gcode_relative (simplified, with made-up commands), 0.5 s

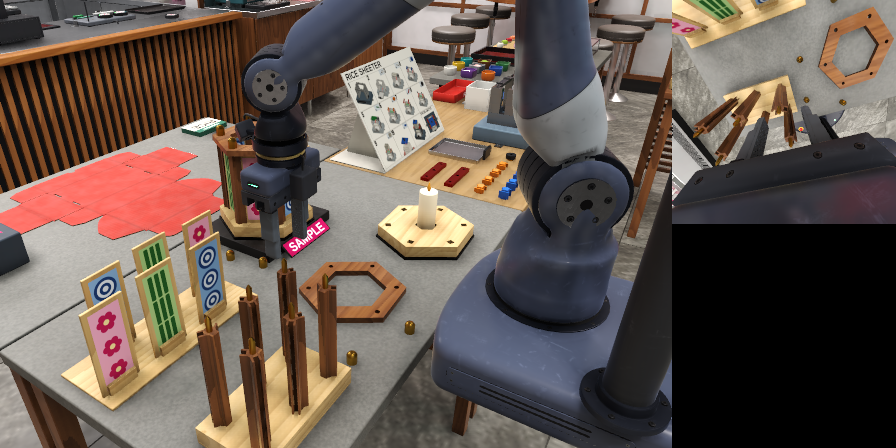R 384 168 243, 0 -1 -100, -1 -100 1, 50. Base. Camera -20 666 628, 47 -73 -49, -84 -54 -1

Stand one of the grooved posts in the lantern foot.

G91 G1 X0.4 Y5.6 Z-6.3 A-0.1 B0.2 C-0.2 S49.7
